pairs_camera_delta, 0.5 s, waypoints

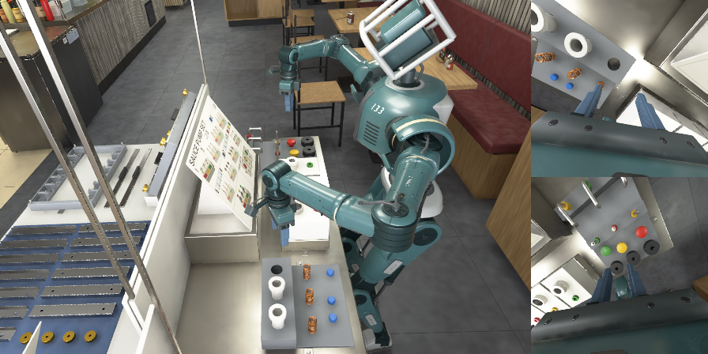R 99 -290 1432, 6 79 61, 35 -59 73, 27. L 42 160 995, 6 79 61, -33 -56 76, 60. Base. Camera 913, -6 -79 -61

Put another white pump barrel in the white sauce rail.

R: position x=+0 y=+0 z=+0 | L: position x=-14 y=+85 z=-66 rotation rx=-0.5 ry=-0.8 rz=-0.6
